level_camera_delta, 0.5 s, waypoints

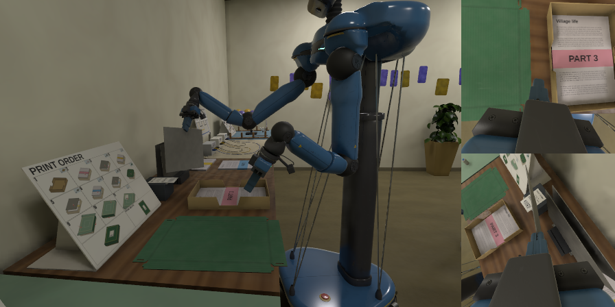R -234 118 1291, -22 78 -58, -88 10 47, 1. L 54 291 854, -49 86 15, 29 0 96, 0. Base. Camera 395, -1 19 98, 100 4 0

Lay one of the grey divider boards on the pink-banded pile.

R564500453466547482499 L500500500 B500500500
